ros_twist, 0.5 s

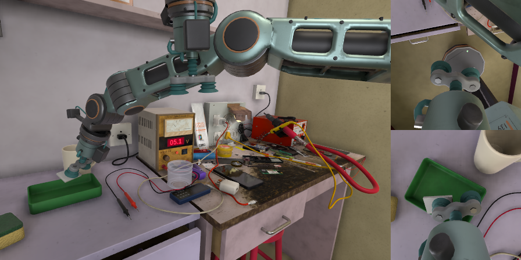R 800 -63 65, 47 13 -87, 36 -93 6, 0. L 454 -60 286, -1 -14 -99, -74 -67 10, 40. Camera 279 229 298, 49 -84 -21, -86 -51 4

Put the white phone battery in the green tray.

right_twist: {linear: {x: 0.003, y: 0.006, z: -0.054}, angular: {x: -0.06, y: 0.07, z: -0.01}}
right_gripper: {position: 0.000}
left_twist: {linear: {x: 0.000, y: 0.000, z: 0.000}, angular: {x: 0.00, y: 0.00, z: 0.00}}
left_gripper: {position: 0.040}
